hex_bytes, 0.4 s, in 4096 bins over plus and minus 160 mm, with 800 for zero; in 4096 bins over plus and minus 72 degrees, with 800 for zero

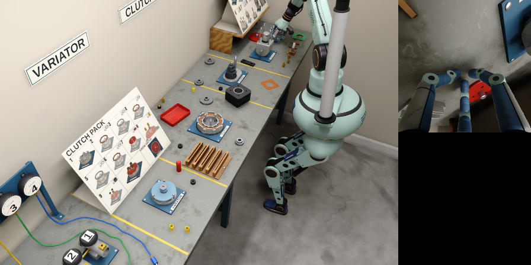R 473 1091 1928, -37 93 2, -93 -37 4, 17, tips 0 -17 147, 14 8 147, -14 8 147. Base. Camera 1111, 0 71 71, 100 0 0

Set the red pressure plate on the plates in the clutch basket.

7EA8627C785882374861980063A7B88E187F80172B87F801800800800
